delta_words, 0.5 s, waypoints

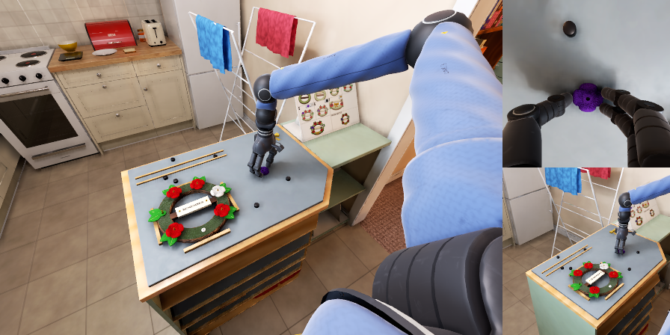R 52 649 701, 0 100 0, -67 0 -75, 48, tips 0 -35 177, 15 35 178, -15 35 178. Base. Camera 683, 0 68 73, 100 0 0

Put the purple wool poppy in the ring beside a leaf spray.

R left 20 up 25 near 11 ccw 4 close 17t500512497i500491498m500491498 B500500500
